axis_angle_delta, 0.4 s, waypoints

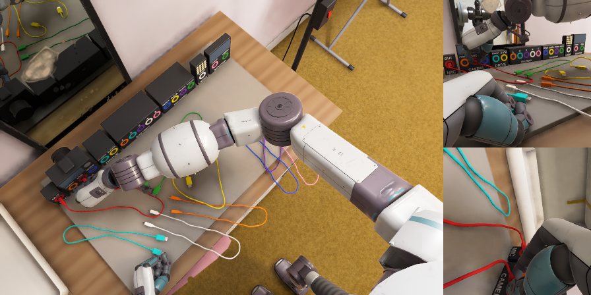R 837 248 66, 71 7 -70, -7 100 3, 0, tips 23 46 153, 24 71 155, 9 56 79. L 484 238 -6, 14 -57 -81, -94 18 -28, 0, tips 48 -79 126, 30 -53 80, 8 -50 80. Base. Camera 374 84 1095, 22 -22 -95, -70 -71 0

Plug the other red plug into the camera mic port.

right position: 1.3 -0.2 -0.4; rotation: -0.99 -0.09 -0.07 0.2; thumb: 0.5 3.7 -1.7; index: 0.8 -3.7 -1.9; middle: 0.0 0.0 0.0
left position: 0.0 -0.1 -1.0; rotation: -0.86 0.50 -0.08 1.6; thumb: -0.1 -0.1 -0.1; index: 0.0 0.0 0.0; middle: 0.0 0.2 0.2
